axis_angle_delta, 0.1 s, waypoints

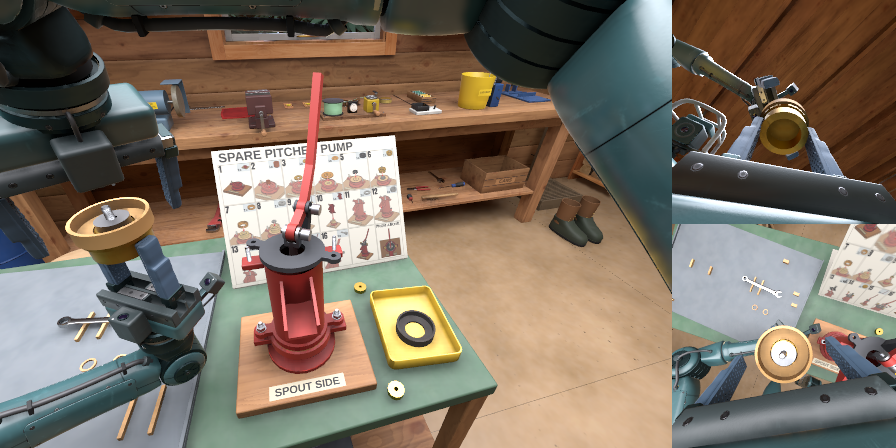R 415 153 339, 28 18 -94, 55 -84 1, 110. L 418 155 302, 0 0 100, 48 88 0, 58. Base. Head -11 34. Camera 116 -17 508, 81 -16 -57, -20 -98 0

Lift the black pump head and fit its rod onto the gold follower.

right position: -0.1 -0.2 2.5; rotation: 0.67 0.72 -0.17 0.1
left position: 0.0 0.0 0.1; rotation: -0.17 0.32 -0.93 0.2; gripper: 4.8
base: 0.0 0.0 0.0
head: 0.8 -0.7
